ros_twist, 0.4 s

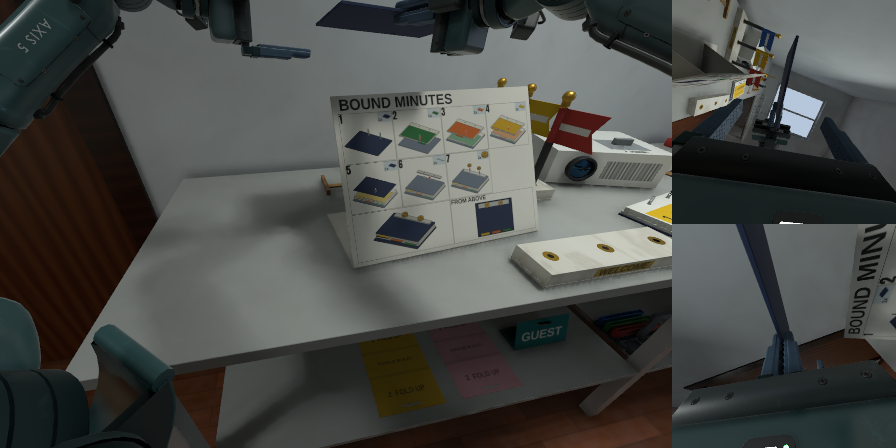R 592 199 378, 43 90 -10, -15 -3 -99, 3. L 514 325 389, 80 -59 -10, 16 4 99, 110. Base. Head 29 34. Camera 107 43 350, 73 40 -56, 48 -87 0

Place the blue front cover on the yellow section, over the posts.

right_twist: {linear: {x: 0.000, y: 0.000, z: 0.000}, angular: {x: 0.00, y: 0.00, z: 0.00}}
right_gripper: {position: 0.000}
left_twist: {linear: {x: -0.021, y: 0.016, z: 0.003}, angular: {x: 0.00, y: 0.00, z: 0.00}}
left_gripper: {position: 0.110}
cmd_vel: {linear: {x: 0.000, y: 0.000}, angular: {z: 0.000}}
head: {pan: 0.00, tilt: 0.00}
